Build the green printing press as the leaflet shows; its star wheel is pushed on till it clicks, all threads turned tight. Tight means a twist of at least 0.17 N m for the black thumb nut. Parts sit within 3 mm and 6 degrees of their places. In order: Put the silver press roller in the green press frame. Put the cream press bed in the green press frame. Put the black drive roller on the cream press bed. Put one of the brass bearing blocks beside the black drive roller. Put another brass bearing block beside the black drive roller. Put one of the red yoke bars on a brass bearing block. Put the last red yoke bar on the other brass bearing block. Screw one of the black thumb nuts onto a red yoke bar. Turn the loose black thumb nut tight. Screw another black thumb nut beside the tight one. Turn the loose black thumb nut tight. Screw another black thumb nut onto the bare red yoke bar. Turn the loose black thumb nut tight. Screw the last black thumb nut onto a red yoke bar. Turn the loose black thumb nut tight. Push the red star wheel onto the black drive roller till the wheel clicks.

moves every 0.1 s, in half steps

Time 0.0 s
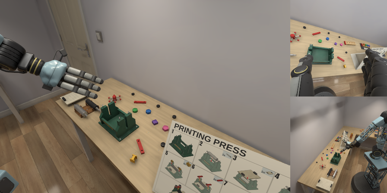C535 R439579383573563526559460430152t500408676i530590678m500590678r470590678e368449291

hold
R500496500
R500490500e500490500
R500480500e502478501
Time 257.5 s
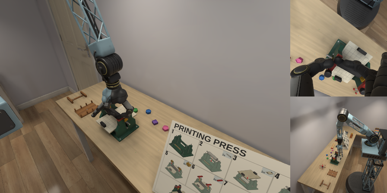C535 R464626389500600500401500516024t500475658i530624657m500523660r470624657e422450404

R501500499500418500500
R500500500500416500500
R499500499500416500500
R500500497500418500500
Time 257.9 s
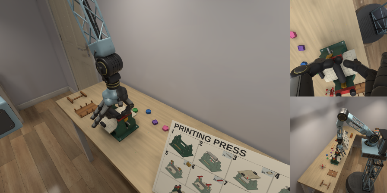C535 R464626389500600500410500456024t500475658i530624657m500523660r470624657e424449402

R501500499500418500500
R501500499499418501500e509498494
R501500499499418501500e507498496
R500500500500418500500
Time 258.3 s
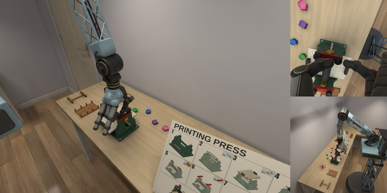C535 R464626388500600499453499412024t500475658i530624657m500523660r470624657e427448401

R500500500501416501500e514494489
R501500499501416501500
R501500501500416500500
R500498500500414500500e517492486
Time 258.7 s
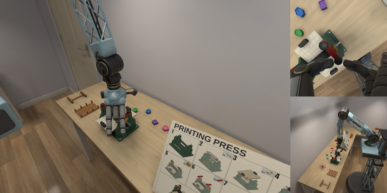C535 R464626389500600500513500401024t500475658i530624657m500523660r470624657e430447398

R501498499500414500500
R500500500501414501500
R503502500500414500500e527494476
R500500500500412500500
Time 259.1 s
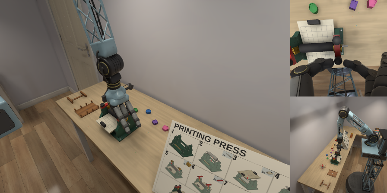C535 R465626389500600500570500429024t500475658i530624657m500523660r470624657e435445394

R499500501500410500500
R500498500501406501500
R503500500501400501500
R500500500500394500500
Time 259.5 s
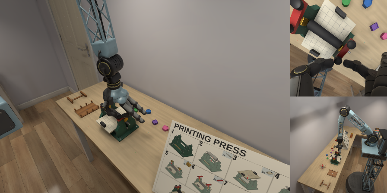C535 R465626389500600500598500482024t500475658i530624657m500523660r470624657e444443386

R499500501500388500500
R499500501499386501500
R500500500500386503500
R499500501501384501500
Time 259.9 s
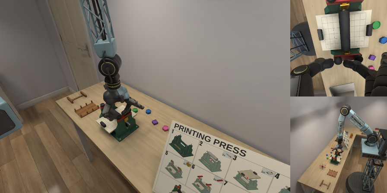C535 R464626389500600500572501570024t500475658i530624657m500523660r470624657e448443382

R499500501500384500500
R499500499500386500500
R497500500500386500500
R499500499500386500500
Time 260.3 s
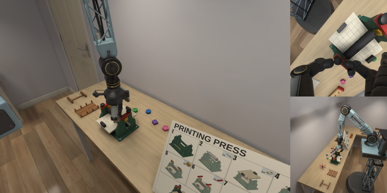C535 R464626389500600500493500600024t500475658i530624657m500523660r470624657e451443379

R499500499500386500500
R497500500500384500500
R500500500500384500500t500501501m500498500
R501498499500386500500t500505500m500495500
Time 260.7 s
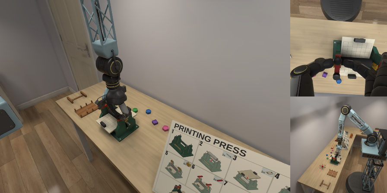C535 R464626389500600500419500559024t500475658i530624657m500522660r470624657e453443377

R501498499500394500500m500495500
R499500499500434500500t500505500m500495500
R500500500500476500500t500499500m500495500
Rm500499500
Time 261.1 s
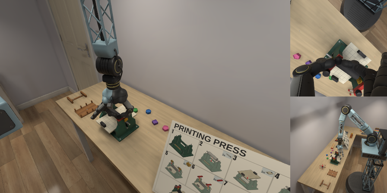C535 R464626389500600500401500511016t500478658i530624657m500518661r470624657e454442376

Rt500505497i500497502m500491495r500498501
Rt500511494i500494505m500483489r500495504
R500500500t500515492i500493506m500476485r500493506
Ri500492506r500492506
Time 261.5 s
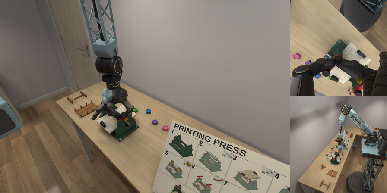C535 R464626389500600500401500511016t500478658i530619661m500517661r470620661e454442376

Rt500516491i500492506m500475484r500492506
Ri500492506r500492506
Ri500492505r500492505
Ri500492505r500492505
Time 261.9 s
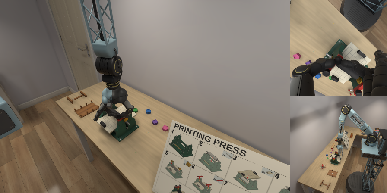C535 R464626389500600500401500512016t500478658i530610669m500517661r470610668e454442376

Ri500492505r500492505
Ri500492505r500492505
R500500500500508500500
R500500500500548500500
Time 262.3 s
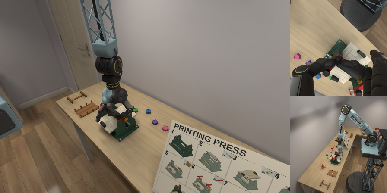C535 R464626389500600500401500514016t500478658i530600674m500517661r470601674e454442376

R500502500500590500500
R501502501500610500500
R501500501500612500500
R501502501500614500500
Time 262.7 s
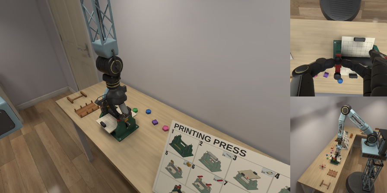C535 R464626389500600500436501577016t500478658i530599675m500517661r470599675e452442378

R500502500500614500500
R501502499500612500500
R501502499500612500500
R501502499500612500500
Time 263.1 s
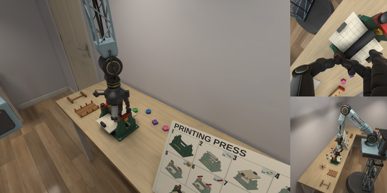C535 R464626389500600499515501599016t500478658i530599675m500517661r470599675e451443380

R501502499501612499500
R501502499501612499500
R501502499500612500500
R501502499500612500500e481502518
